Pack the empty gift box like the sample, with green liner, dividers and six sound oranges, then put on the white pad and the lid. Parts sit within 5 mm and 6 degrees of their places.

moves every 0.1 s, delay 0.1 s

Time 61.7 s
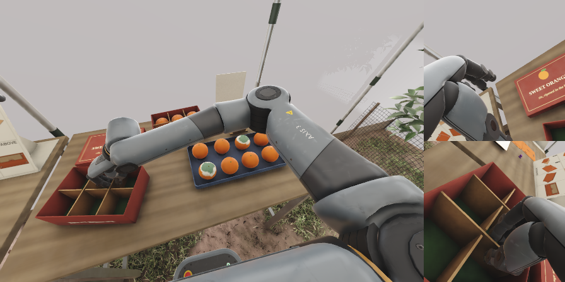C547 R417606306497600501402497482004t517537624i525558624m506557624r487553621e530545322 L377539311500600500536500407096t517513622i529394623m506393625r482393621e383514202 E488547

Rt500493500m500506500r499511500
Rm500505500r499509500
hold
R500498500t500498500
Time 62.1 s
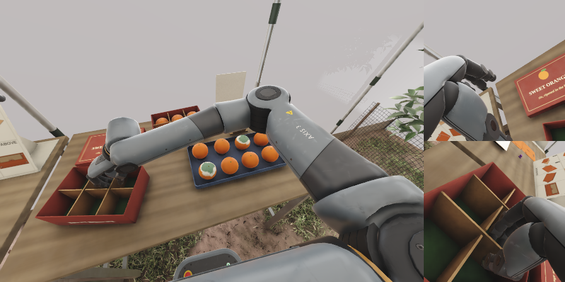C547 R417605306497600501402497482016t516531624i525564624m506563624r486563621e530545322 L377539311500600500536500407096t517513622i529394623m506393625r482393621e383514202 E488547

R500490500
R500481500
R500473500
R500468500
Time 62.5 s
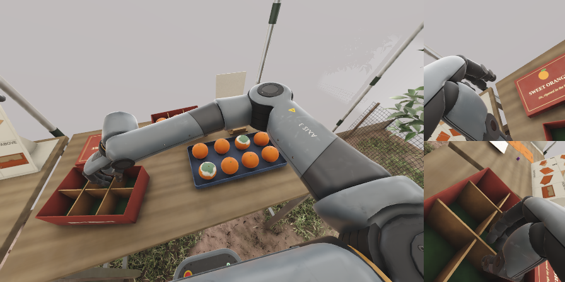C547 R417601306497600501402497482018t516530624i525564624m506564624r486564621e531543322 L377539311500600500536500407096t517513622i529394623m506393625r482393621e383514202 E488547

R501470500
R500476500
R500486500
hold
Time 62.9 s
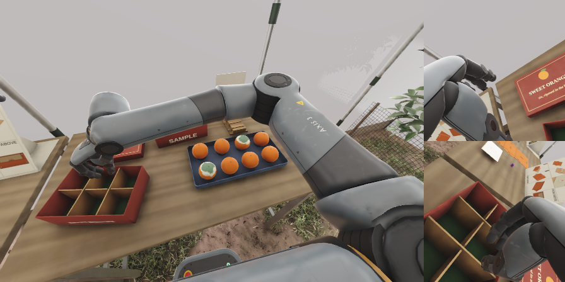C547 R417588306497600501402497482018t516530624i525564624m506564624r486564621e531538322 L377539311500600500536500407096t517513622i529394623m506393625r482393621e383514202 E488547

hold
hold
B499500500
B490500500
